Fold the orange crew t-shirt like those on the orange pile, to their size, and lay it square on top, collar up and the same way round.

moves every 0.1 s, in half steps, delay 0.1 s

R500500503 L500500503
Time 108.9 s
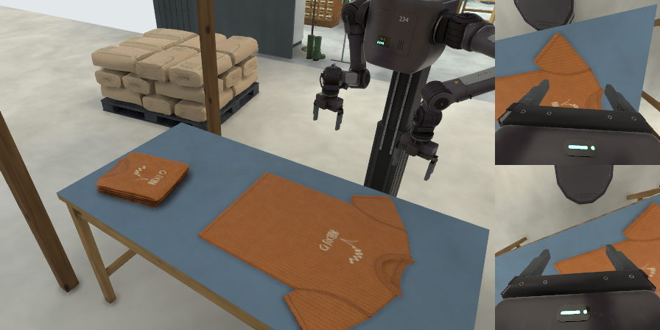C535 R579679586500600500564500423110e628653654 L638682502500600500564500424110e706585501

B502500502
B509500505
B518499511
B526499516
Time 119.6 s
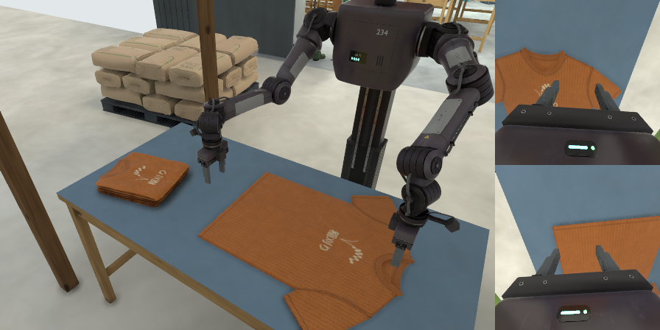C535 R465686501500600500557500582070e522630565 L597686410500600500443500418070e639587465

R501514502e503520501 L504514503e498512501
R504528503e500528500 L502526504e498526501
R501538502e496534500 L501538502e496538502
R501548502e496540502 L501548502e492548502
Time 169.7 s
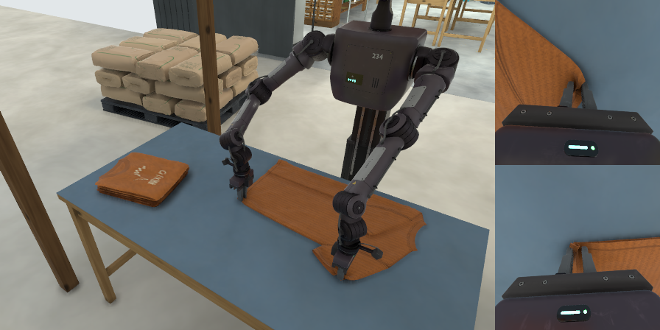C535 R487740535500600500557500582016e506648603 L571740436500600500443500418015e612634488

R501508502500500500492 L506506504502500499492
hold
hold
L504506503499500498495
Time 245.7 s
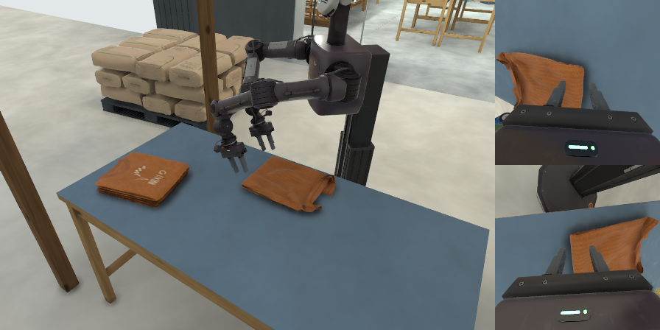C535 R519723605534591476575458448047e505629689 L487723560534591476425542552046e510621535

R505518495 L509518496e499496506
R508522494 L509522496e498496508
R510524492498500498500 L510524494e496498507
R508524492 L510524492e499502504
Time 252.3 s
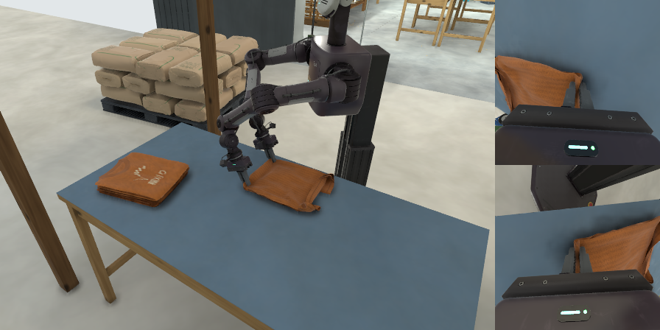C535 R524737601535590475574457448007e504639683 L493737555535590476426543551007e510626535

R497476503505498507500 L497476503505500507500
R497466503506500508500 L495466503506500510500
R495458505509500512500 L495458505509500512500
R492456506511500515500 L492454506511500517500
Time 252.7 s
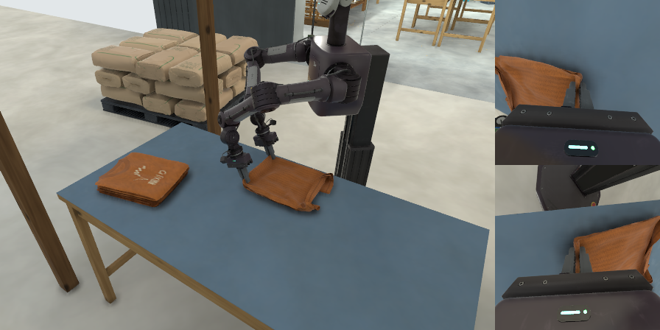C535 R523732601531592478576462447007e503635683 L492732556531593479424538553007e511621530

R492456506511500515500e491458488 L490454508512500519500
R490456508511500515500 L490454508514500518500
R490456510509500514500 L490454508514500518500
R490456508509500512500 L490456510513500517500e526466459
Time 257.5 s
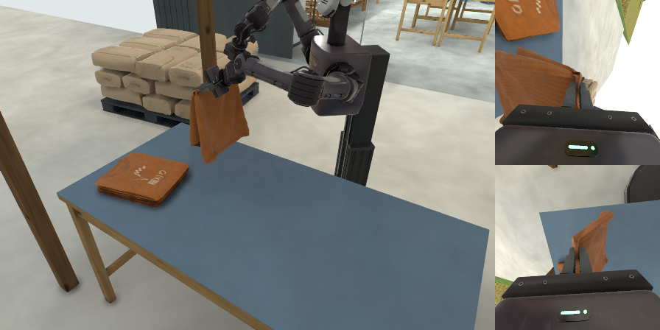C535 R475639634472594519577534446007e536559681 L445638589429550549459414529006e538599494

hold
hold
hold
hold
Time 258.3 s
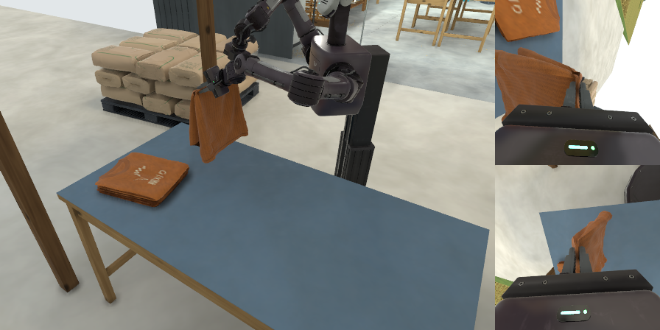C535 R475639634472594519577534446007e536559681 L445638589429550549459414529006e538599494

hold
hold
hold
hold
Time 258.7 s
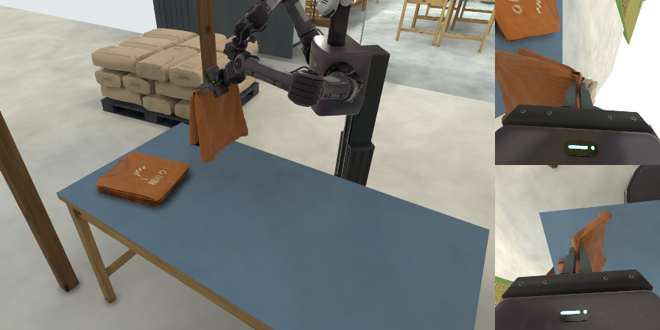C535 R475639634472594519577534446007e536559681 L445638589429550549459414529006e538599494

hold
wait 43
B502498502
B506493506
B512487511
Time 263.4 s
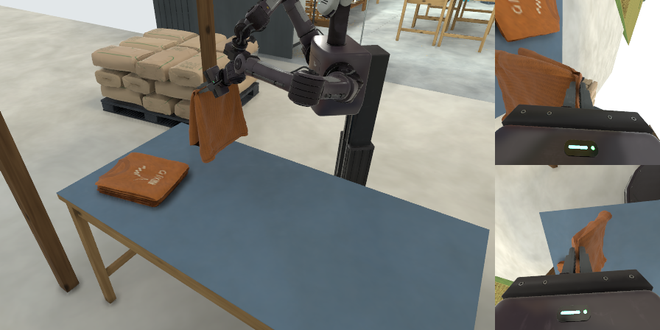C535 R475639634472594519578534447007e536559681 L445638588429550549459413528006e538599494

L499502504 B518480517
B524474522
B529468527
B533464531
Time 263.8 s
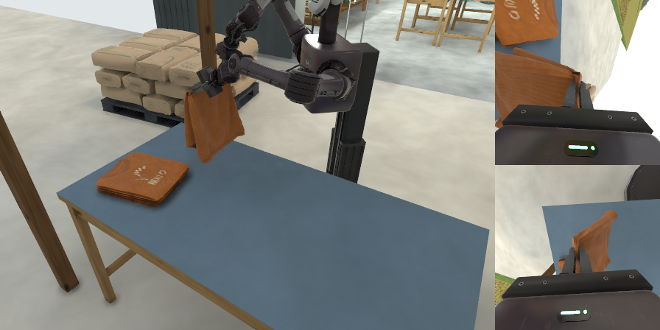C535 R464639636471594518580534451007e524559686 L436639588426550545457413526006e536599499

B537460535
B541457538
B544454541
B545452542
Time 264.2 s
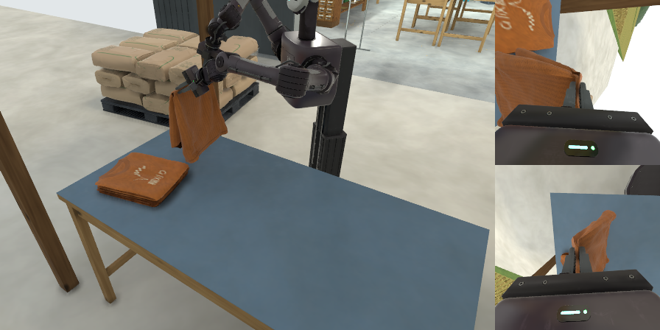C535 R442639637469594514585534460007e498559693 L420638587421550536455413521006e530599509

B546451543
B547451543
B546452542
B544453541
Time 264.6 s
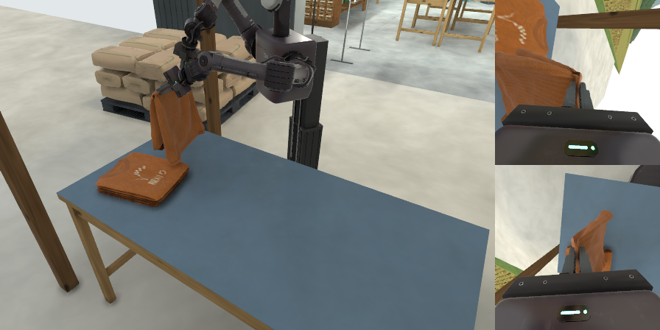C535 R416639636468594510590534472007e464559699 L401638583417550525452413515006e521599520

B542456539
B539459537
B535462533
B530467529
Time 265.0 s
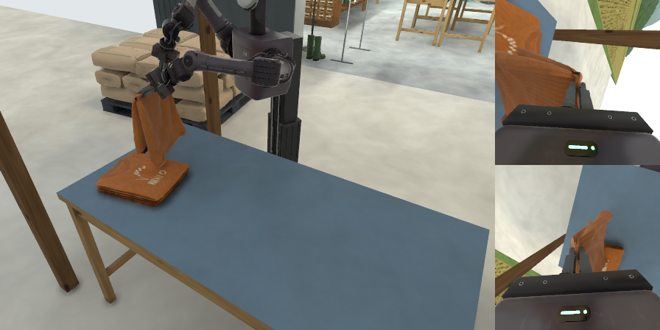C535 R394639632467594506593534483007e433559700 L385639578415550515451414509006e511599529

B526472524
B520478519
B514484514
B509490508
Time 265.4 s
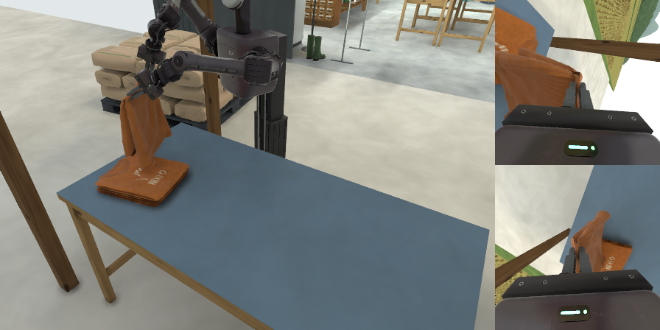C535 R380639628467594504594534490007e413559699 L375639573414550509450414506006e504599534

hold
hold
hold
hold
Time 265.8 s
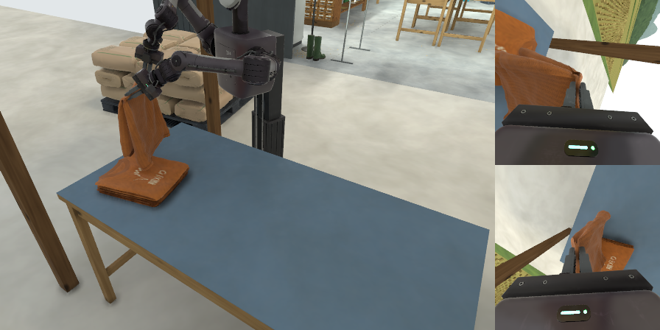C535 R379639627466594503594534490007e409559698 L375638573414550509450413505006e503599535

hold
hold
R501500501500498500500
hold
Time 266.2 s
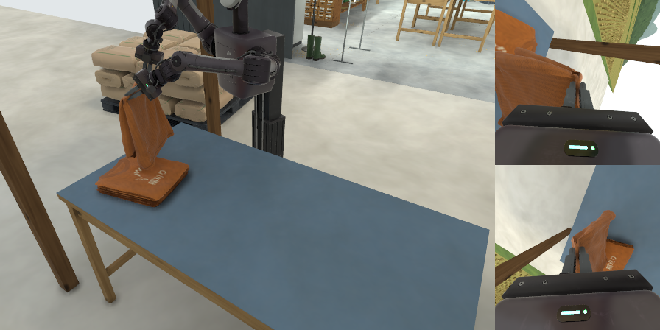C535 R379639627466594503594534490007e409559698 L374639573414550509450413505006e503599535

hold
hold
hold
hold
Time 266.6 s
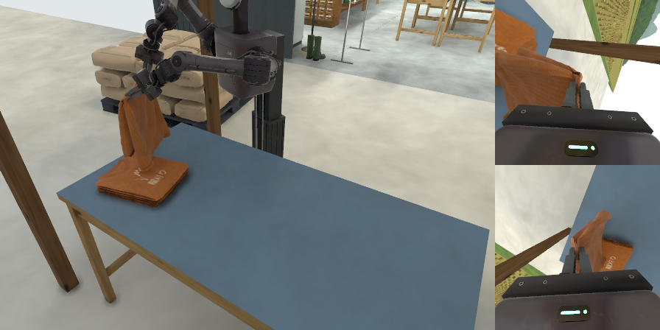C535 R379639627466594503594534491007e409559698 L375639573414550509450413505006e503599535

hold
hold
hold
hold
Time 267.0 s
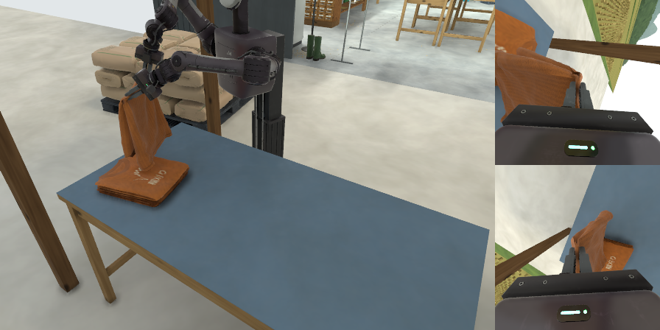C535 R379639627466594503594534491007e409559698 L374639573414550509450413505006e503599535

hold
hold
hold
hold
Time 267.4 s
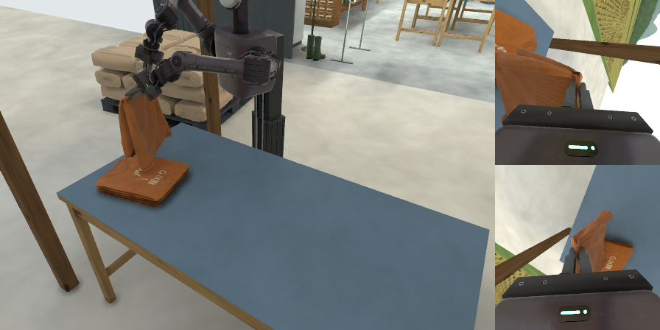C535 R379639627466594503594534491007e409559698 L374639573414550509450413505006e503599535

hold
hold
hold
hold
hold
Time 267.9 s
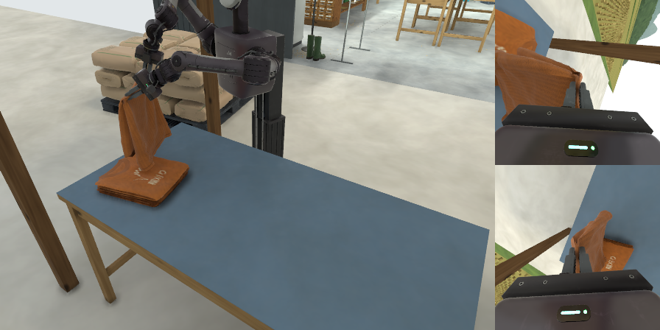C535 R379639627466594503594534491007e409559698 L374639573414550509450413505006e503599535

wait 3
R497500500 L494500500
R490500499500502500500 L487500499
R481502497 L476502497500500503500
R476502494501504501500 L467502498499502504500
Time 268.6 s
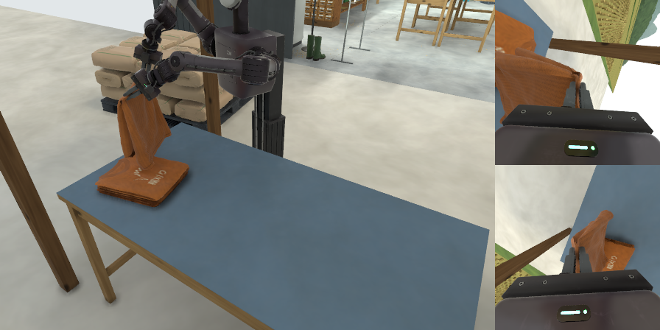C535 R377639627467594503594534490007e409559698 L372638572414550509450413505006e501599536

R468502493500506503500 L461502495
R467502492 L457500494499502504500
R467502492500504500500 L454502494
R464502492500506500500 L454502494499500504500
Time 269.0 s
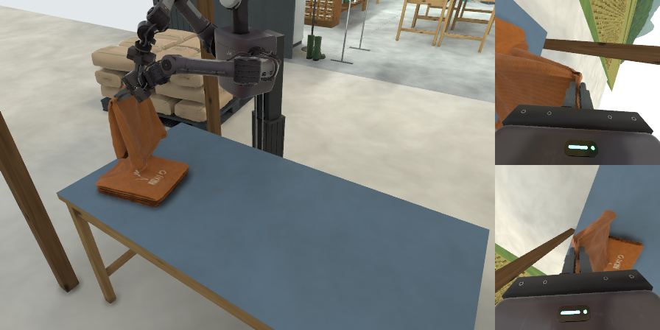C535 R370639625466594505593534487007e408560694 L363639571413548510453412507006e495600537

R464502492500506503500 L456500493499500504500
R467500492500506503500 L456500493499502504500e463500515
R467500492 L456500495499502504500
R467502492500504500500e499506475 L456500495499500504500
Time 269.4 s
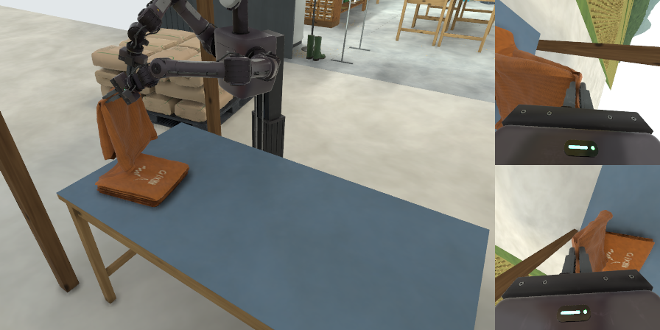C535 R362640622466594507592535483007e406562689 L352640569412546510455411508006e487601539

R464502492499506501500e500506473 L454500494499500504500
R464500492500506503500 L456502493499502504500
R464502492500506503500 L456502493499502504500
R465502491500506503500 L457500494
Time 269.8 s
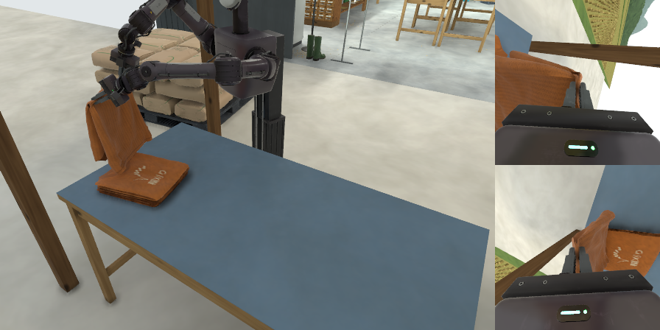C535 R353640620465593508591536479007e406564684 L341640567411544511457410510006e478602543

R467502492 L457500494499500504500
R467500492500504500500 L454500494
R466500493500506500500 L454502494499502504500
R464502492500506503500 L456500493499502504500
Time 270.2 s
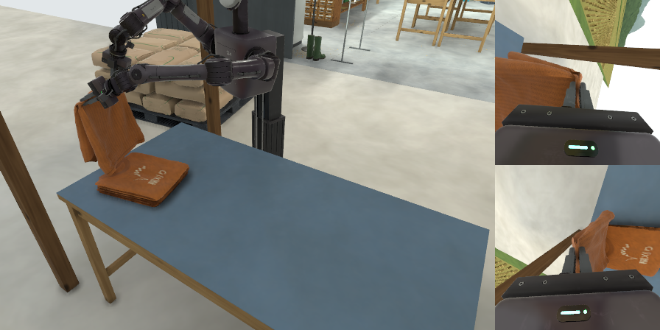C535 R345640618466593510590536475007e404567678 L331641566410542511459409511006e470605548

R465502491500506503500 L456500493499500504500
R467500492500506503500 L457500494499500504500
R467500492500506503500 L457502494499502504500
R467502492499506501500 L456502493499502504500
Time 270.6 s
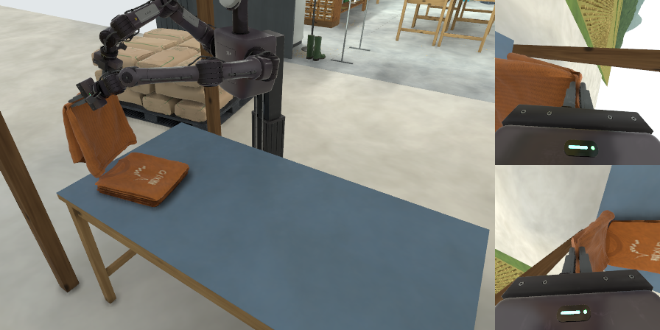C535 R337641616465593512588537471007e404571671 L320641564409540512462408512006e461608555

R470502492499504501500 L460500494499500504500
R473500494501504501500 L467500495499500504500
R481500497501504501500 L477498496
R490500496 L486500498500500503500
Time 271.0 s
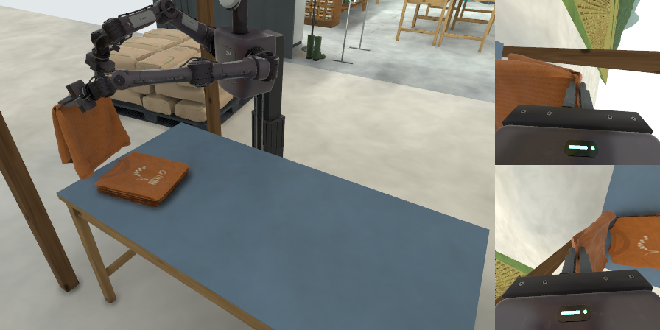C535 R330641614465593513587537468007e403577663 L311641562408537513464408513006e452613566

hold
R500500503
hold
hold
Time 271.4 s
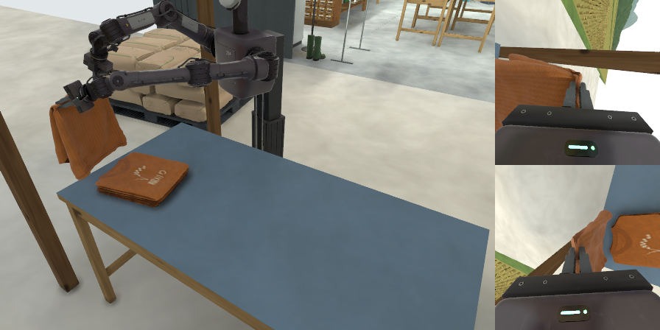C535 R328641613465593513587537467007e403579661 L309642562408537513465407513006e449614570

hold
hold
R506498503 L504498501
hold
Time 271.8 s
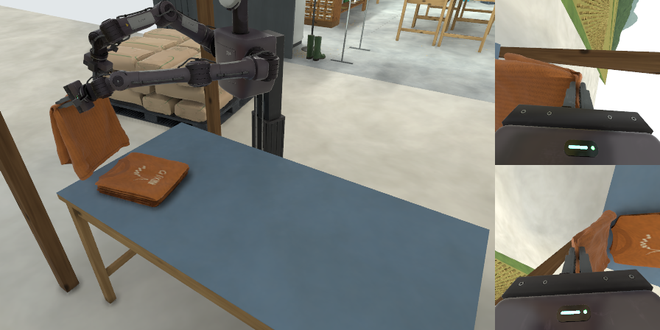C535 R328642613465593513587537467007e403579661 L309642562408537513465407513006e449614570

hold
hold
hold
hold
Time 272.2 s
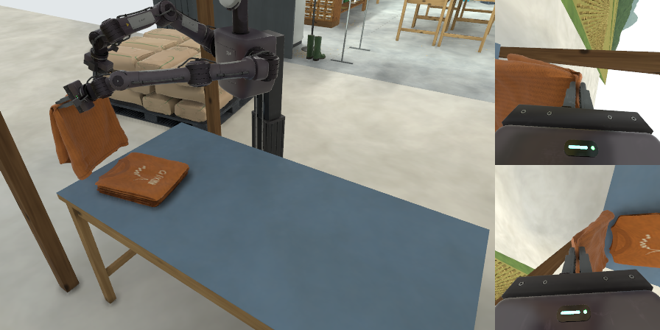C535 R329641613465593513587538467007e403579661 L309641562408537513465407513006e449614570

hold
hold
hold
hold
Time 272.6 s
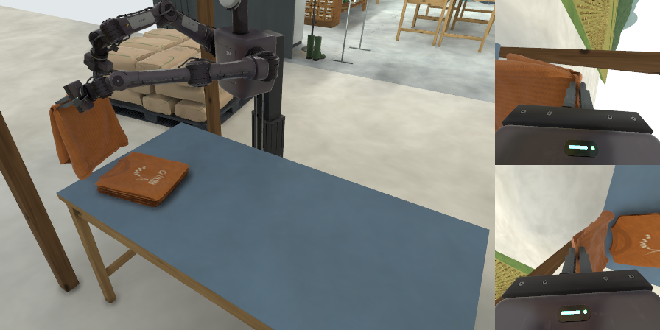C535 R329641613465593513587538467007e403579661 L309641562408537513465407513006e449614570

hold
hold
hold
hold
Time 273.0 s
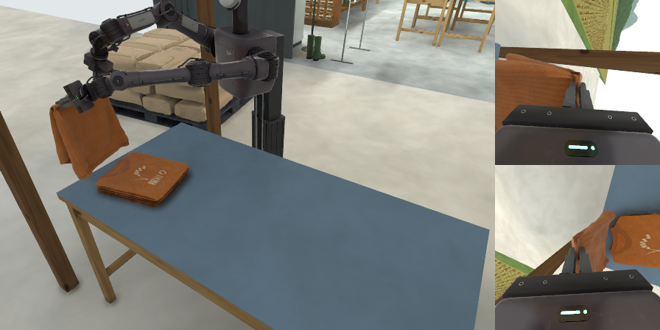C535 R329641613465593513587538467007e403579661 L309641562408537513465407513006e449614570

hold
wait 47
R503506503 L504506501
R503516503 L504516501
R503526503 L506526500
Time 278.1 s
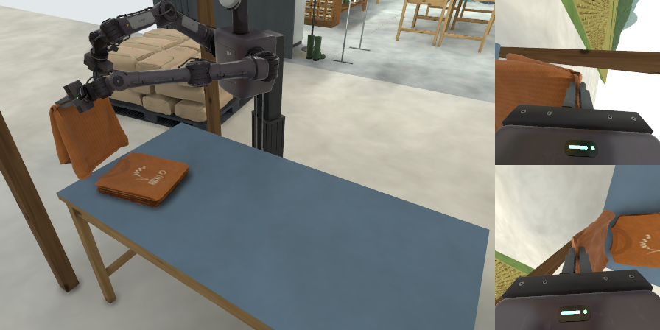C535 R329642613465593513587538467007e403579662 L310642562408537513465407513006e449614570

R504530501 L506530500
R507528501 L507526501
R508524500 L511522499
R520516496 L521516495
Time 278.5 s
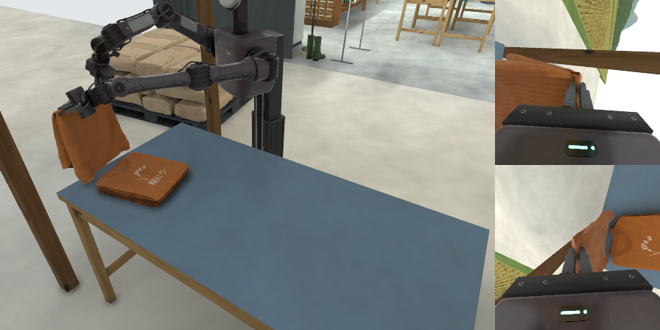C535 R329648613465593513587538467007e401580663 L310648562408537513465407513006e450617569

R532510491499502499500 L531510490500502500500
R540506488 L540504485e532488456
R545506486499500499500 L545502486501502501500
R543506488500500497500 L545506486
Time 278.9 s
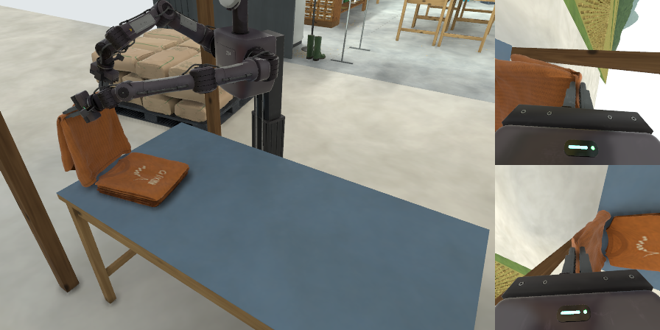C535 R334651611466593513587537466007e400579665 L316651559408537514465407513006e455616560

R540508488500500497500 L540508488500504500500
R538510488498500496500 L538508488500504497500
R536508490 L538508488500504497500
R536510490498500496500 L536510490500504497500
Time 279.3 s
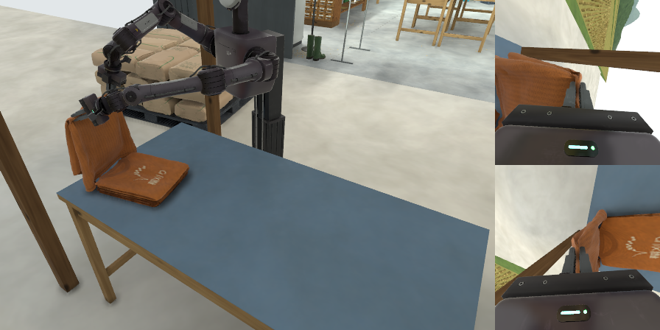C535 R343653608468594512588534467007e401578665 L324653556409538516464408514006e464615551

R538510488 L536512490501504499500
R536512489498500496500 L536512489501504499500
R536514490 L535514488501504496500
R535516491500500497500 L535514488501504496500
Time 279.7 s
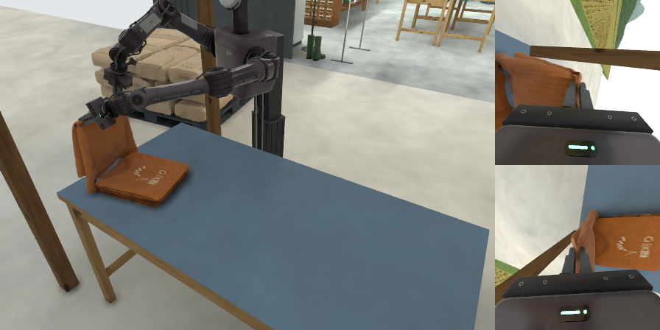C535 R351655605470595511589532466007e401578665 L332656553410539519463408514006e470615546

R533518490 L533516490500504497500
R533520490499500499500 L533520490500504497500
R532522491497500497500 L533522490500504497500
R532522491 L532522491501504496500
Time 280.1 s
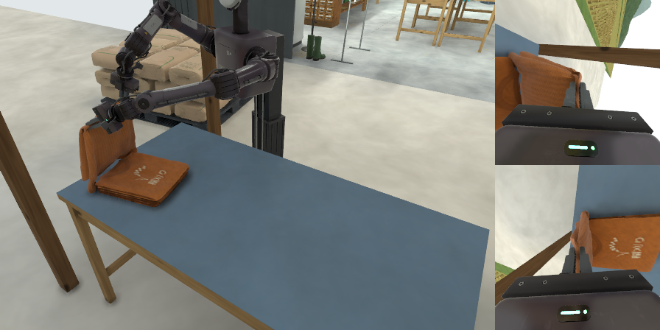C535 R358659602472595511589530466007e401579664 L339659550412542521460409515006e476615542

R532524491500500497500 L531522493501504496500e515496492
R532524491500500497500 L531524490500504497500e515498492
R531522490 L531522490500504497500
R529524491 L531524490501504496500
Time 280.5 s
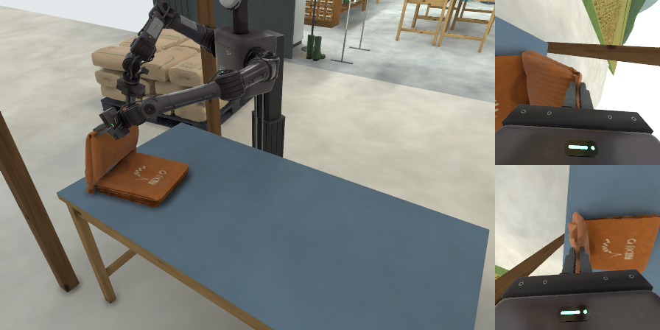C535 R365665600474596510590528466007e400580663 L346665548414545524458411516006e480615540

R531524493 L529522491501504496500
R531524493e505504488 L528524493500504494500
R529524491 L528524493500504494500
R528524493 L529524491500504494500
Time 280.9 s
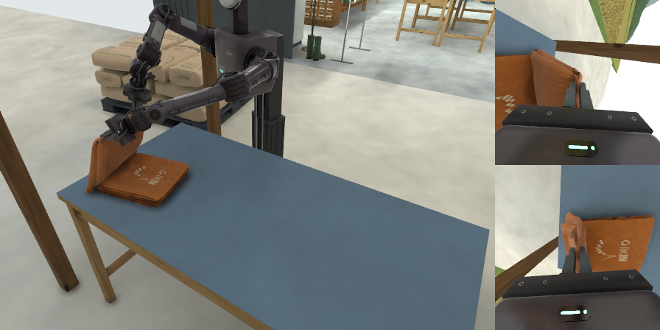C535 R371670597474596510590528466007e400582661 L352670546416548527455412517006e484616538

R528526493 L529526491500502494500
R525524493 L525522493500502494500
R521518495 L521520495501504496500
R515514498 L515514498
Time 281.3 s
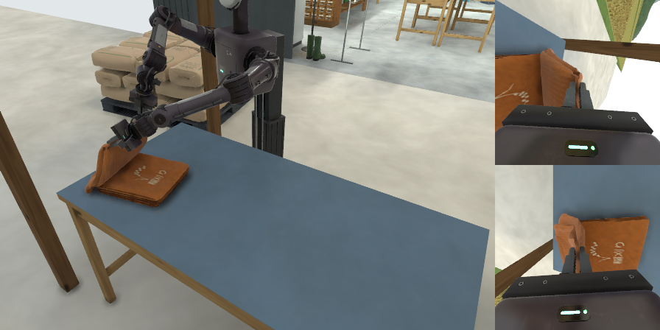C535 R377676595474596510590528466007e401584658 L358676543419551529452414518006e487616536

R511510499 L511510499500502497500
R507506501 L506504500
hold
hold
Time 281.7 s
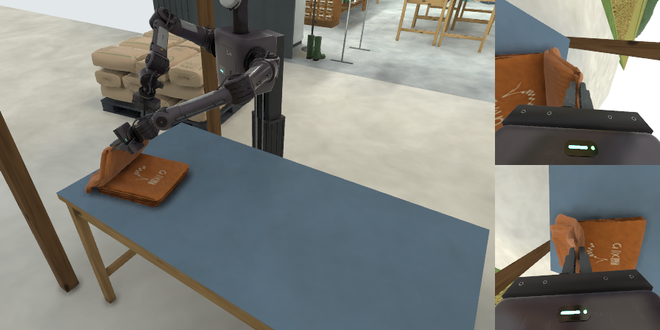C535 R379678594474596510590528466007e401586657 L361678542421553530451415519006e488617536

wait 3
R500498503 L500500503
hold
L500498503
R500500503
hold
hold
